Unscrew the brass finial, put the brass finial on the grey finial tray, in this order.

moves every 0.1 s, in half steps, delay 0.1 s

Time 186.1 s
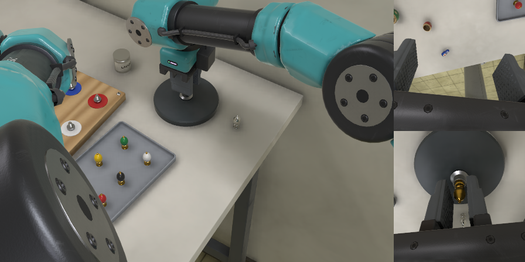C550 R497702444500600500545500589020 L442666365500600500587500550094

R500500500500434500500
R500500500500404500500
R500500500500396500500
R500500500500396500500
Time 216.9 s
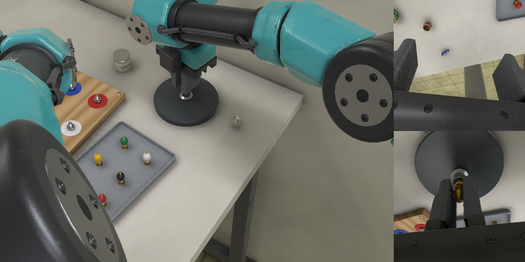C550 R497701444500600500578500438012 L442666365500600500587500550094

R500496500500396500500
R500496500500396500500
R500496500502396501500
R500496500502396501500
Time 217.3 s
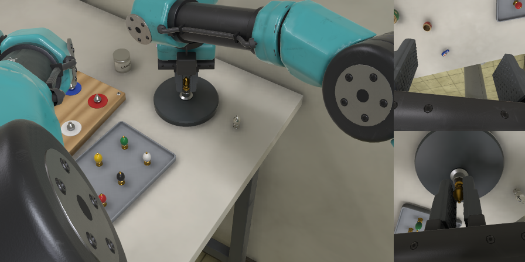C550 R497701444500600500599500512012 L442666365500600500587500550094

R500496500500422500500
R500496500500466500500
hold
hold
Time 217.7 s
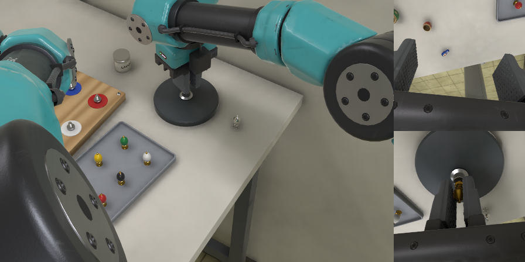C550 R497701444500600500578500562012 L442666365500600500587500550094

R500496500500544500510
R500496500500588500508
R500496500500604500500
R498502499500604500500
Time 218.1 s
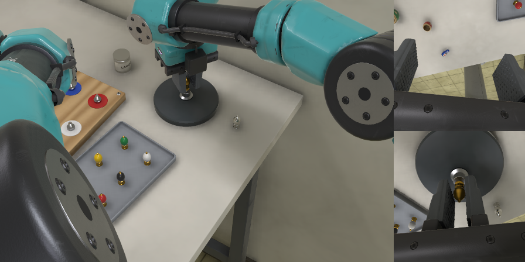C550 R497700444500600500594500534020 L442666365500600500587500550094

R500504500500606500500
R500502500499606502500
R500500500499604502500
R500500500498604499500
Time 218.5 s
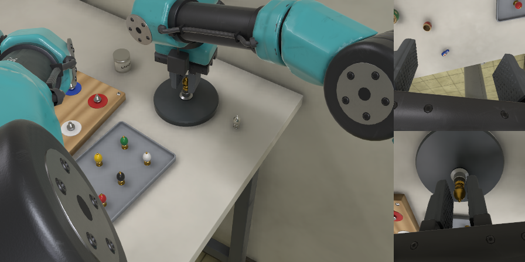C550 R497700444500600500590500456020 L442666365500600500587500550094

R500502500498602499500
R500502500500604500500
R500500500500604500500
R500500500500606500500
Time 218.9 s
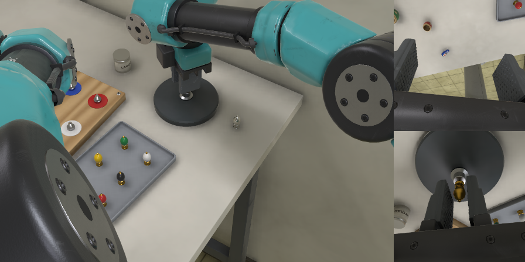C550 R497701444500600500532500405020 L442666365500600500587500550094

R501500498500606500500
R501500498499606502500
R500500500499604502500
R500502500500604500500
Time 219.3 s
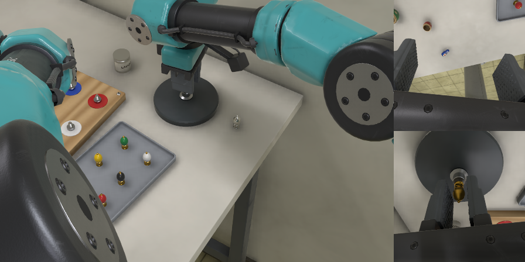C550 R497701444500600500455500411020 L442666365500600500587500550094

R500502500500604500500
R500500500500604500500
R500500500500606500500
R500500500500604500500
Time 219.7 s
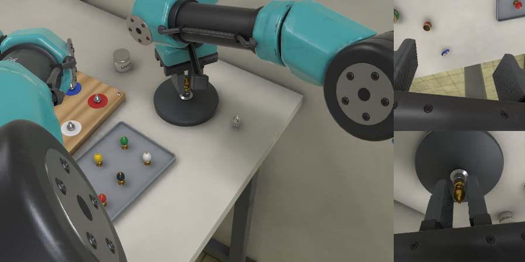C550 R497701444500600500405500470020 L442666365500600500587500550094

R500500500499606502500
R500500500499606502500
R500500500500604500500
R500500500500604500500
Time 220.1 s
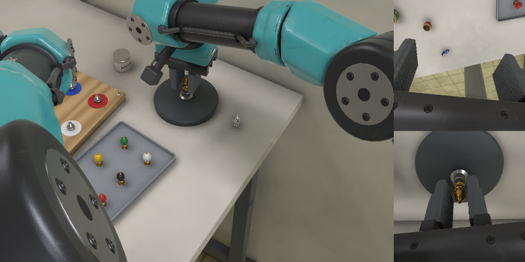C550 R497701444500600500412500547020 L442666365500600500587500550094

R500500500500606500500
R500500500500606500500
R500502500500604500500
R500502500500604500500
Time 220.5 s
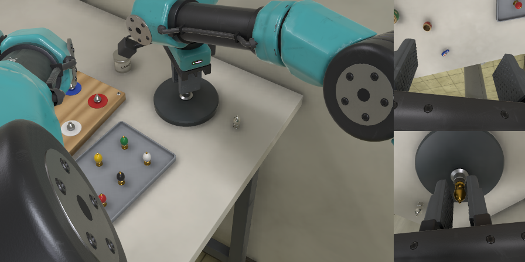C550 R497701444500600500472500596020 L442666365500600500587500550094

R500500500500604500500
R500500500500576500500
R500500500500534500500
hold
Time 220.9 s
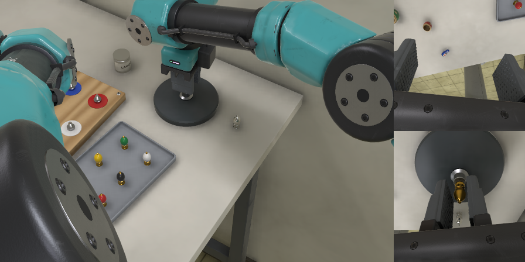C550 R497701444500600500542500591020 L442666365500600500587500550094

hold
R500500500500456500486
R500500500500412500500
R500500500500396500500
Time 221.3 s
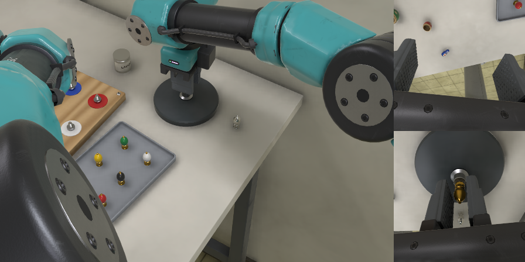C550 R497701444500600500532500595015 L442666365500600500587500550094

R498500499500394500500
R498498499500394500500
R498498499500396500500
R498498499500396500500
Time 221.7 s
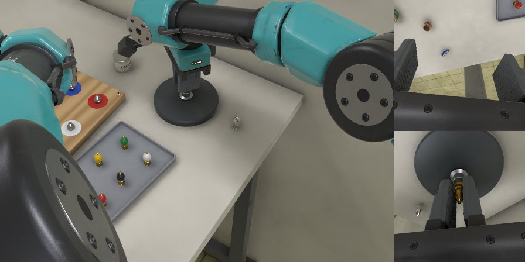C550 R497701444500600500456500590012 L442666365500600500587500550094

R498498499500396500500
R498498499500396500500
R498498499500396500500
R498498499500396500500
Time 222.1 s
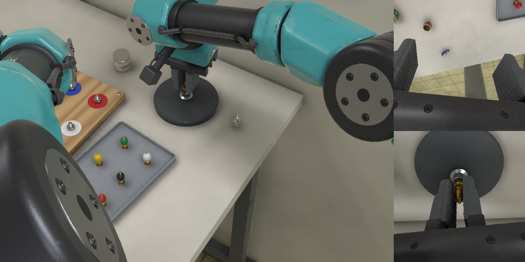C550 R497701444500600500405500531012 L442666365500600500587500550094

R498498499500394500500
R498498499500394500500
R500498500500396500500
R500498500500396500500
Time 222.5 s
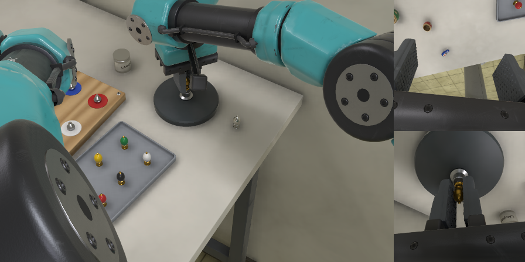C550 R497701444500600500411500454012 L442666365500600500587500550094

R500498500501394498500
R500498500501394498500
R500498500500394500500
R500498500500394500500
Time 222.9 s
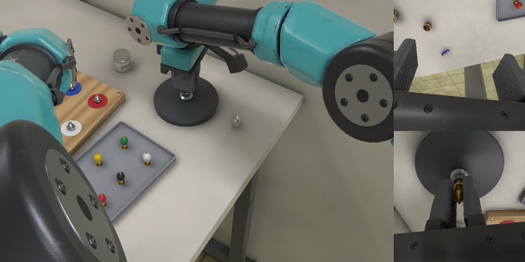C550 R497701444500600500471500404012 L442666365500600500587500550094

R500498500500396500500
R500496500500396500500
R500496500502396501500
R500496500502396501500
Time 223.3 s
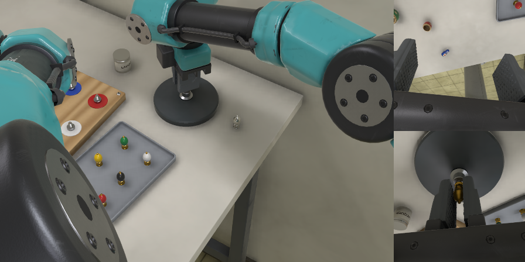C550 R497701444500600499548499412012 L442666365500600500587500550094

R500496500501396498500
R500496500501394498500
R500496500500394500500
R500496500500394500500
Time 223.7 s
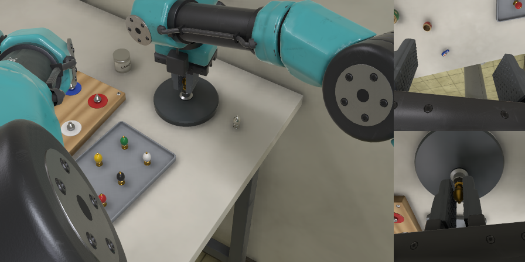C550 R497701444500600500596500472012 L442666365500600500587500550094

R500496500500394500500
R500496500500394500500
R500496500502424501500
R500496500502466501500
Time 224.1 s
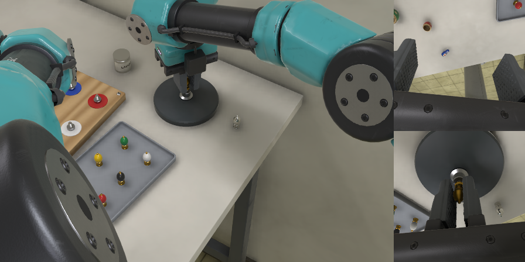C550 R497701444500600500587500549012 L442666365500600500587500550094

R500496500500492500500
hold
R500496500500500500510
R500496500500528500508
